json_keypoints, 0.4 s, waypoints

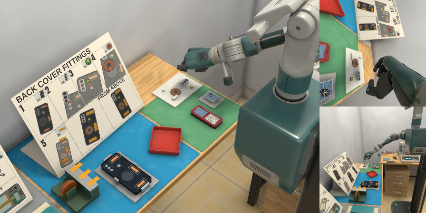R 569 -287 89, 49 -26 -84, 66 74 16, 15, tips 17 26 107, 17 68 108, 6 44 74, -10 40 66, -22 39 59. Base. Camera -302 811 1294, 48 -52 -70, -74 -67 -1
{"arm": {"points": [511.1, -256.1, 189.0, 557.8, -299.8, 86.0, 580.8, -274.2, 91.5], "thumb": [16.9, 26.0, 106.6], "index": [17.2, 68.1, 108.1], "middle": [6.0, 43.6, 74.3], "ring": [-10.0, 40.1, 65.8], "little": [-21.5, 39.5, 59.2]}, "base": [0.0, 0.0, 0.000]}

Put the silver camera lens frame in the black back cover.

{"arm": {"points": [554.8, -269.3, 195.2, 563.3, -294.1, 76.9, 594.6, -280.5, 81.2], "thumb": [16.9, 24.1, 106.3], "index": [16.6, 67.6, 108.2], "middle": [6.4, 43.7, 74.3], "ring": [-10.1, 39.5, 66.3], "little": [-21.1, 39.4, 59.7]}, "base": [0.2, -0.1, 0.000]}
